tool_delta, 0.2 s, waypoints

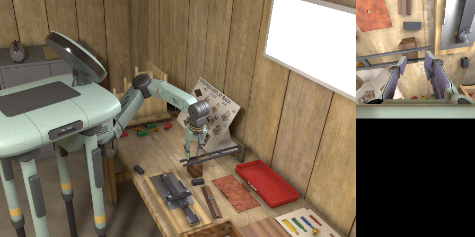R 101 918 1341, -4 99 14, -96 0 -29, 42. Base. Camera 1051, 2 48 88, 100 -4 0

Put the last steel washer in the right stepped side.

R649492497501501504500 B500500500
